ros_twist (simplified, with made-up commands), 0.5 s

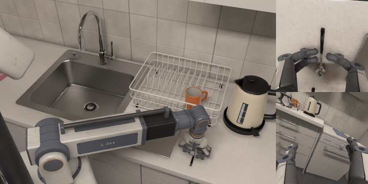R 555 -480 -6, 69 72 -7, 67 -60 43, 126, tips 0 -75 146, 12 74 147, -12 74 147. L 568 118 0, 6 6 -100, -71 71 0, 18, tips 0 18 129, 12 -17 130, -12 -17 131. Camera 84 -494 1028, 28 69 -67, 92 -39 -3

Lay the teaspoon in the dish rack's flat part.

right_twist: {linear: {x: 0.000, y: 0.000, z: 0.000}, angular: {x: 0.00, y: 0.00, z: 0.00}}
right_gripper: {position: 0.126}
right_thumb: {thumb_x: 0.000, thumb_y: 0.000, thumb_z: 0.000}
right_index: {index_x: 0.000, index_y: 0.000, index_z: 0.000}
right_middle: {middle_x: 0.000, middle_y: 0.000, middle_z: 0.000}
left_twist: {linear: {x: 0.000, y: 0.000, z: 0.000}, angular: {x: 0.00, y: 0.00, z: 0.00}}
left_gripper: {position: 0.002}
left_thumb: {thumb_x: 0.000, thumb_y: -0.005, thumb_z: 0.000}
left_index: {index_x: 0.000, index_y: 0.008, index_z: 0.000}
left_middle: {middle_x: 0.000, middle_y: 0.010, middle_z: 0.000}
